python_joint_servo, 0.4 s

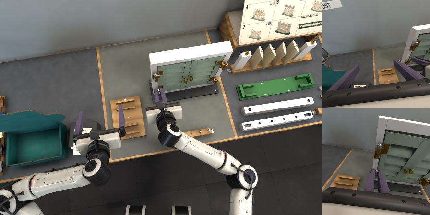R joints 82 13 -69 84 -146 75 55, 692 4 171, 81 16 -56, 19 -98 0, 11. L joints 101 43 -72 117 -129 100 75, 569 207 273, 82 17 -54, 20 -98 0, 128. Torso joints 174. Camera 335 -12 1081, 30 0 -95, 1 -100 0
right.servo_j([1.437, 0.231, -1.198, 1.461, -2.542, 1.309, 0.955])
right.gripper.move(0.011)
left.servo_j([1.770, 0.747, -1.256, 2.044, -2.244, 1.748, 1.302])
left.gripper.move(0.128)
torso.move(0.174)

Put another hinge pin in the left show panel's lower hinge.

right.servo_j([1.452, 0.166, -1.201, 1.307, -2.542, 1.226, 0.904])
right.gripper.move(0.000)
left.servo_j([1.769, 0.748, -1.256, 2.045, -2.244, 1.747, 1.301])
